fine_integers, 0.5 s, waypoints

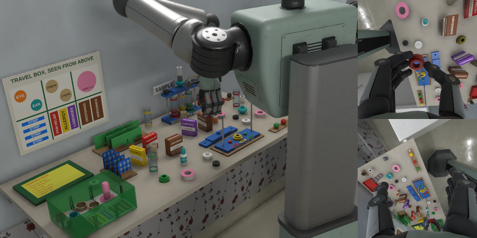R 443 -299 1209, 0 1 -100, -100 1 0, 126, tips 0 -75 145, 23 74 147, 0 74 147, -23 74 147. L 377 110 1098, -5 6 -100, 100 9 -4, 31, tips 0 23 145, 23 -18 145, 0 -26 147, -23 -18 145. Base. Camera -948 741 1759, 84 -33 -42, -39 -92 -6
44330,-29876,120947,-22061,22310,104,12610,0,-7531,14509,2303,7364,14674,0,7364,14674,-2303,7364,14674,37684,10990,109817,-20712,-22595,-201,3072,0,2291,14475,2303,-1769,14541,0,-2551,14681,-2303,-1786,14536,0,0,0

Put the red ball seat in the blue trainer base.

44287,-30007,120938,-22054,22300,110,12610,0,-7528,14510,2303,7360,14675,0,7360,14675,-2303,7360,14675,41270,514,107092,-20634,-22354,-263,1608,0,1712,14272,2303,-1732,14541,0,-1665,14462,-2303,-1832,14532,17,1,0
